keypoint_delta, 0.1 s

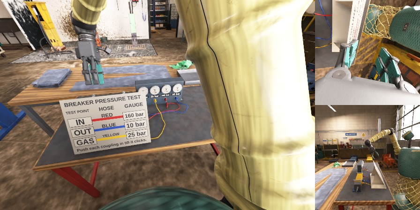R -270 244 448, 8 87 -48, 16 -49 -86, 60. Base. Head -20 41. Camera 617, 0 65 76, 100 0 0

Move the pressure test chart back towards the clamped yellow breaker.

R501492494500499498500498499
